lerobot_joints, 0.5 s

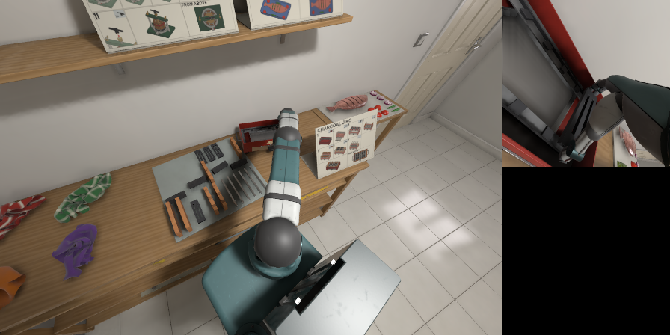R joints 49 83 36 18 -28, 588 -602 103, -11 -30 -95, 90 -44 3, 96, tips 15 -23 117, 21 114 120, 4 114 122. Torso joints 793. Base. Head -38 53. Camera -2 127 896, 47 -37 -80, -62 -79 0
{"j1.pos": 48.5, "j2.pos": 83.0, "j3.pos": 36.0, "j4.pos": 18.4, "j5.pos": -28.4, "grip.pos": 100, "thumb_x.pos": 15.1, "thumb_y.pos": -23.3, "thumb_z.pos": 117.2, "index_x.pos": 20.9, "index_y.pos": 113.9, "index_z.pos": 119.5, "middle_x.pos": 3.9, "middle_y.pos": 113.6, "middle_z.pos": 121.9, "t1.pos": 792.5, "forward.pos": 0.0, "left.pos": 0.0, "turn_left.pos": 0.0, "pan.pos": -38.1, "tilt.pos": 53.0}

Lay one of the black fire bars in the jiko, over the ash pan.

{"j1.pos": 48.5, "j2.pos": 85.9, "j3.pos": 32.9, "j4.pos": 18.4, "j5.pos": -28.4, "grip.pos": 100, "thumb_x.pos": 14.0, "thumb_y.pos": -8.3, "thumb_z.pos": 122.3, "index_x.pos": 20.4, "index_y.pos": 102.7, "index_z.pos": 123.5, "middle_x.pos": 4.0, "middle_y.pos": 104.4, "middle_z.pos": 123.8, "t1.pos": 792.6, "forward.pos": 0.0, "left.pos": 0.0, "turn_left.pos": 0.0, "pan.pos": -38.0, "tilt.pos": 53.0}
